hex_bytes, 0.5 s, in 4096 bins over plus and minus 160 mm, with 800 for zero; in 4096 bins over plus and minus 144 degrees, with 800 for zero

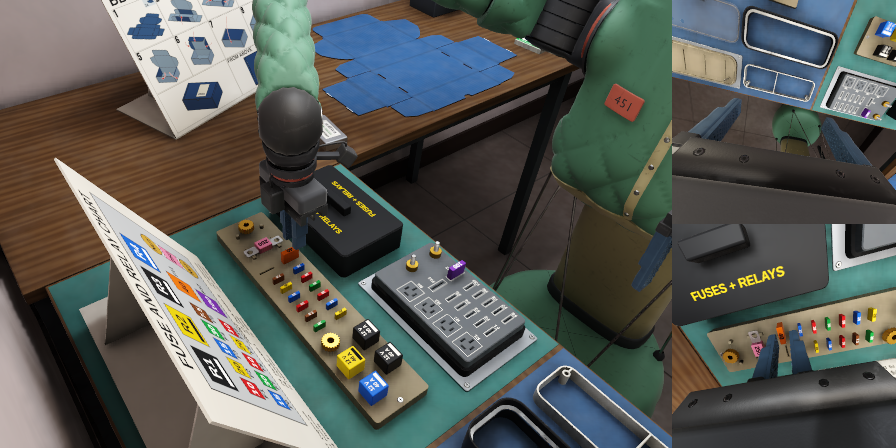R -45 614 639, 1 100 0, 60 0 -80, 16. L 355 407 329, 0 100 0, -62 0 79, 110. Camera 686, 2 68 74, 100 -3 0

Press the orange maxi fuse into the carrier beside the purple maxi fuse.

7C27C798E800800800DA18008037FF800800800000
